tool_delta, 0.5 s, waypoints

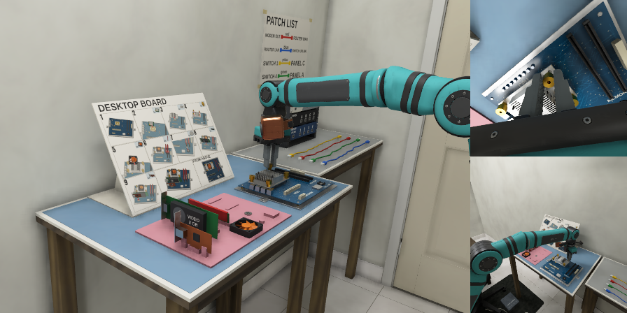R 133 363 1207, 0 100 0, 88 0 47, 15. Base. Camera 1225, 2 28 96, 100 -6 0

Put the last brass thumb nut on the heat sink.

R500500510501500500485 B500500500
